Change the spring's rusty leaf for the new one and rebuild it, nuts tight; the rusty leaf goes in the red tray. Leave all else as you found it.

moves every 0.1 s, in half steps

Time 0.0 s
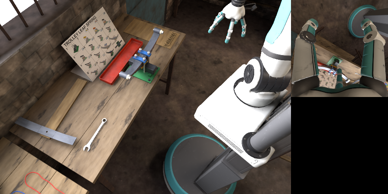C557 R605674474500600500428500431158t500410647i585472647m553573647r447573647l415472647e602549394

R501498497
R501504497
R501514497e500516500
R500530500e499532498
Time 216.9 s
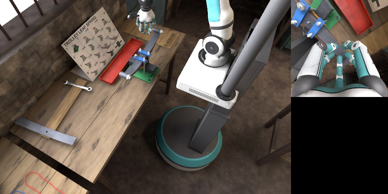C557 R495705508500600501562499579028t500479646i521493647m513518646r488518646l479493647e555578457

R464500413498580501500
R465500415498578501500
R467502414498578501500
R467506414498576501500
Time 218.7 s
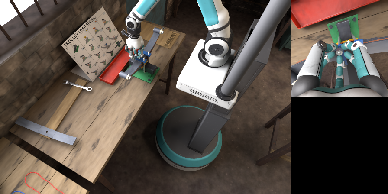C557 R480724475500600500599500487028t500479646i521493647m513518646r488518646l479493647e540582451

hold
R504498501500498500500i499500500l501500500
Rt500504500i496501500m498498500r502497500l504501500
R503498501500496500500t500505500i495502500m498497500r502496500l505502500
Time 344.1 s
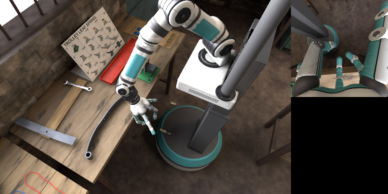C557 R501736370549583475413549494039t500472647i613463629m516522647r483522647l387463629e522598409

R503500501
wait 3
Rt500496501m503503501r498504501
Rt500480505m512516505r489517505
Rt500459505m525534505r475535505
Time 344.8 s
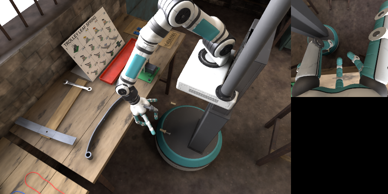C557 R501736370549583475413549494060t500461650i613463629m522530650r478531650l387463629e522598408

Rt500448500m531543500r469543500
Rt500458495m526536495r474536495
Rt500475494m516522494
hold
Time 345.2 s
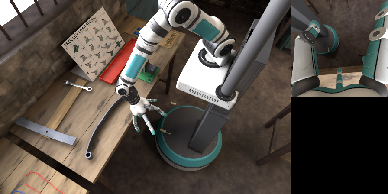C557 R501736370549583475413549494158t500412647i613463629m551571648r449571648l387463629e522598408

hold
hold
hold
R503480501t500506501m499499500r500499500
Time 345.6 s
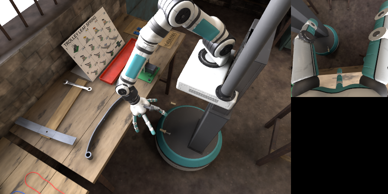C557 R501736370549583475413549494158t500410646i613463629m553573647r448572647l387463629e522598408

R503460503t500511501m497496500r503496500
R503436508t500513500m495493500r505493500
R501418515501500502500t500510499m494492499r506492499
R497412535503504503500t500506499m494492499r506492499
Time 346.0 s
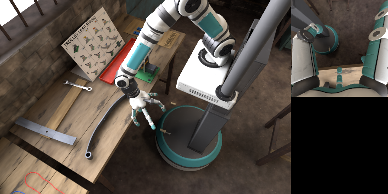C557 R501721373548584475412548495140t500424647i613463629m546564647r453564647l387463629e530591412

R497420558506506504500t500505500m494492500r506492500
R491442579506510506500t500504500m494491500r506492500
R490464594506510506500t500505500m494491500r506491500
R488482601506512506500t500506500m493490500r507491500
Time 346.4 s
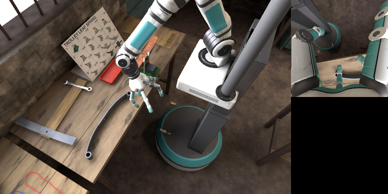C557 R499710391542587475410544504120t500430647i613463629m539554647r461554647l387463629e540582423

R489494603509512508500t500507500m493491500r507490500
R489498605511510507500t500507500m493490500r507490500
R489500605509510508500t500507500m493490500r507490500
R487500604510512509500t500508500m493490500r507491500
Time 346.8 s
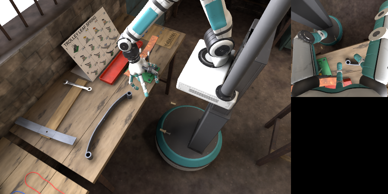C557 R496710414534591477409538515096t500439647i613463629m531543647r469543647l387463629e544579431

R487500606511512509500t500508500m493490499r507491499
R487498606511512507500t500508500m493490495r507490495
R487498604511512507500t500509500m493491491r507490491
R487500604511512507500t500510500m496495494r504494494
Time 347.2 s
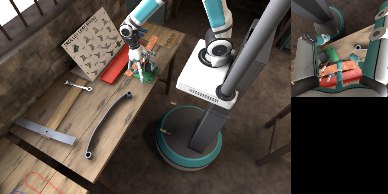C557 R492710437527594480409532526069t500449647i613463629m522531640r478531640l387463629e546578438

R489500605511512507500t500511497m497497494r503496494
R489500605513512506500t500511493m498498496r502498496
R487500604513512506500t500511490
R487504604513512506500t500505494
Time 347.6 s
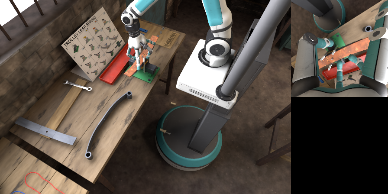C557 R489710460521597486411525537054t500463639i613463629m520528636r480528636l387463629e546578445

R489510603511510507500t500504495
R489522592510510505500t500502501i499500501m498497499r502497499l501500501
R490532577510508505500t500499501m501500500r499500500l500500501
R495536546508504504500t500501499m500499499r500499499
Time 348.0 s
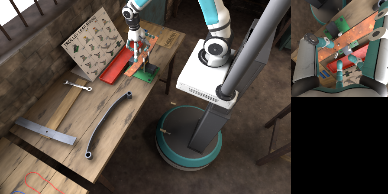C557 R487715479517598490413520545052t500465638i613463629m519527635r481527635l387463629e542582453

R499532517m501501500r499501500
R501520504
Ri500500499l499500499
hold
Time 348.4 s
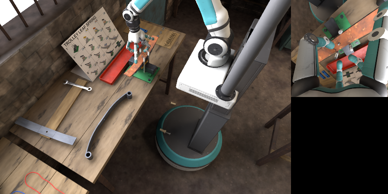C557 R487719480517598491413519545052t500466636i611463630m520527635r480527635l389464631e540584454

Ri501500499
R502500499i504499496l498499498
R502512499500502500500i504499496
R503526501
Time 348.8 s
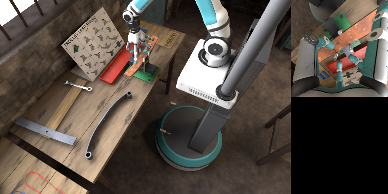C557 R487721479517598491413519546052t500466636i611464631m520527635r480527635l388463630e539584455

R504534501
R504536501i502499498
R504536499
R504534499
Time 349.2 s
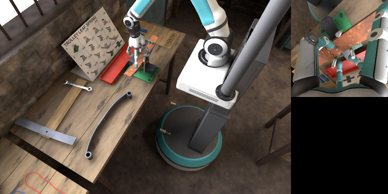C557 R487729479517598491413519546052t500466636i610464631m520527635r480527635l387463629e534588457

R508524497i503499497
R511512496
R517504494
R517500494
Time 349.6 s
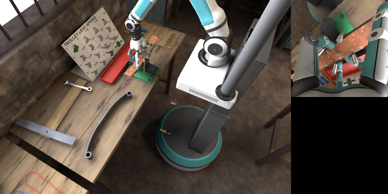C557 R489732478517598492413519546052t500466636i611464631m519528635r481529635l387463629e533589458

R513500495501500502500
R511500496502500506500
R511500496506500511500m502498500r498498500
R511502496507500514500r498497500
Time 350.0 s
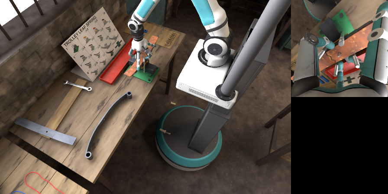C557 R490733478511599495412512546054t500466636i611464631m519530635r481531635l387463629e535587456

R509504497508500516500m502497500r497496500
R510502499508500516500m503496500r497495500
R509502497506500513500m503495500
R508500497504500507500r497494499
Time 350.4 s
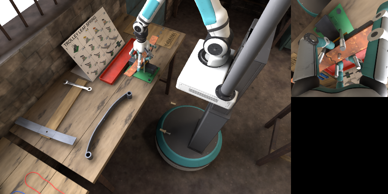C557 R489733478500600500411500546054t500466636i611464631m519530636r481531636l387463629e539584455

R508500499501500504500m504494499r496494499
Rm504493499r496493499
hold
R509498497r495493499
Rt500501498i502500498m502495497r498495497
Rt500504497m499494497r501494497
Rm499495497r501495497
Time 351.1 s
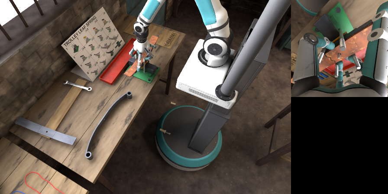C557 R489733478499600500411499546052t500467634i611464631m518529635r482529635l387463629e539584454

Rm499494498r501494498
Rt500497502
Rm500494498
Rt500498501m503499500r497499500
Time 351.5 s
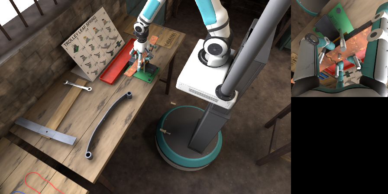C557 R490733478499600500411499546050t500467635i610464632m517528634r484528634l387463629e539584454

Rt500508496i501499499m499493497r501493497l502501501
Rt500516491i498500501m494487493r505487493l504501504
Rt500520487i495501504m491482489r509482489l507502506
Rt500516489i493502505l507502506
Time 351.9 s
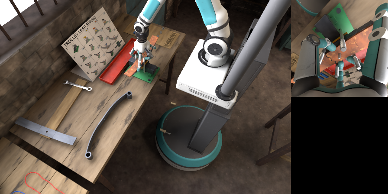C557 R490733478499600500411499546044t500472632i608465633m515527633r485527633l392465633e539584454

R506500500t500516488i494502505m492482488r508482488l507502505
R504500501i494502505l506502505
R503498501i494502504
R501498502i494502504m493483489r507483489l505502503
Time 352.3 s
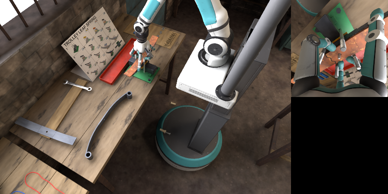C557 R490733478499600500411499546043t500471632i602466639m514526633r486527633l399467639e539584455

Ri497502502l503501502
Ri495502503
Rl504502502
hold
Ri495503503m494483489r506483489l503502502
Rl505502503
hold
R501494502
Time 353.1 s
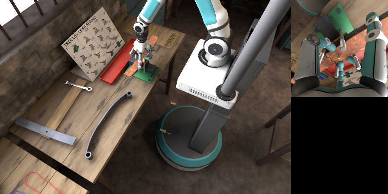C557 R490733478500600500411500546043t500471632i596467642m514526633r486526632l405468642e539584455

R501490502i496503503
R501488502
R501486502
R501484502t500518487i498503501r505485491l502503501
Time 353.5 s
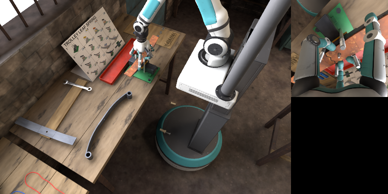C557 R489733478500600500411500546041t500470633i594467643m514525632r486525632l407467643e539584454

R503482501i500503500m495485491
hold
Rt500519486i498504501l503504502
hold
Rt500519485i497504502
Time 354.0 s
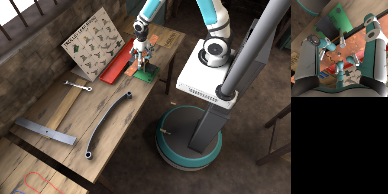C557 R489731478499600500411499546041t500470634i592467643m514524631r486524631l408467644e540583454

hold
R501488502499500496500
R501482502495500491500
R503476501492502488500
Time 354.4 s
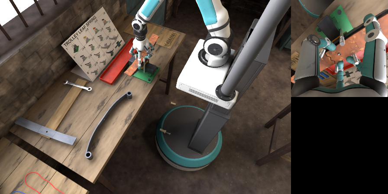C557 R489730478504600498411505546041t500471634i592467643m514524631r486524631l409467644e540583454

R503474501492502488500
R503472501494500489500t500519484i497504502m496485492r504486492
R504464501496500493500
R504460501
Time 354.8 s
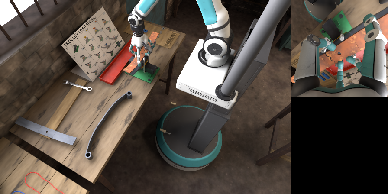C557 R489724478510599493412512546041t500471634i592467643m514524631r486524631l409467644e541583454

R501462502
R491468510
R472472518501500502500
R455482528503500503500r503486493
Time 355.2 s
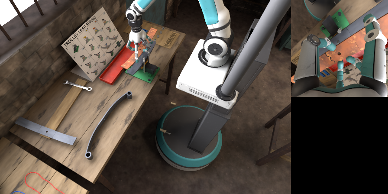C557 R485718481510599494412511547041t500471634i592467643m514524631r486524631l409467644e543582453

R441490537504500505500
R434494542504498507500
R435494543503498508500
R436498541503500508500
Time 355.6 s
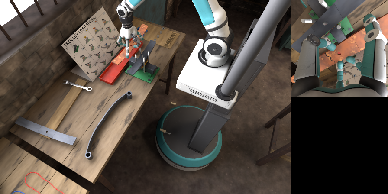C557 R470718490505600496411506546041t500471634i592467643m514524631r486524631l409467644e536587457

R436506541504500507500t500519483m497485493
R441520537504500507500
R446532535504500505500
R458548527502498506500
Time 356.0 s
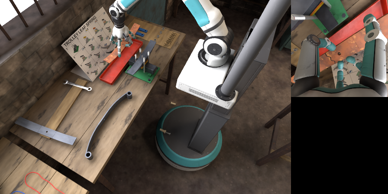C557 R457725498502600499411502546041t500471633i592467644m514524632r486524632l409467644e527595462

R469560519
R483568512501500504500
R494570506
R501568502
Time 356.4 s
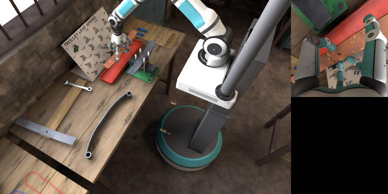C557 R453742500500600500411500546041t500471634i592467644m514524632r486524632l409467644e519606467

R503560501t500519482r503486494
R502544499
R502526499
R504510499
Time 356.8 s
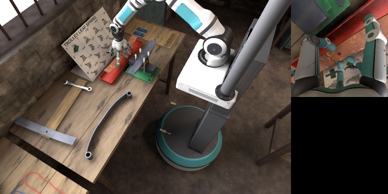C557 R453752500500600500411500546042t500471633i592468644m514525632r486525632l409468644e514613469

hold
hold
hold
R503506501
R503518501
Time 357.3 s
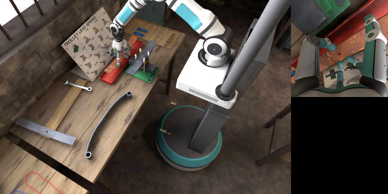C557 R453753500500600500411500546042t500471633i592468644m514525632r486525632l409468644e514614469

R503522501
R503516501
R504512499
R502506499
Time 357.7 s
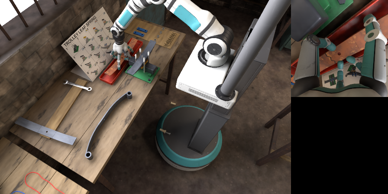C557 R453759500500600500411500546042t500471633i592468644m514525632r486525632l409468644e512618470

R501500502
R503496501
hold
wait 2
Rt500520481m497484492r503485493
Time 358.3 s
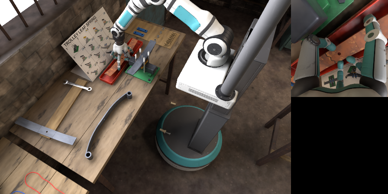C557 R453759500500600500411500546042t500471633i592468644m514525632r486525632l409468644e512619470

R502498499t500511491i499502501m498492496r502493497l501502501
Rt500499500i500500501m500499500r500499500l500500501
Rt500499501i499500500m500501500r500501500l501500500
Ri500501500l500501500
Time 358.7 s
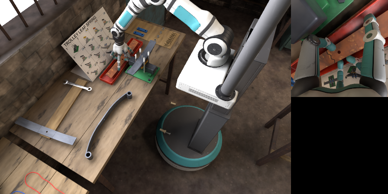C557 R453760500500600500411500546042t500471633i592467644m515525633r485525633l408467644e512619470

Rt500499502m501501500r499501500
Rt500499501m501501499r499501499
Rt500497503i506498497m503503502r497503502l494498496
Rt500497501i513497492m504502502r496502502l487497492
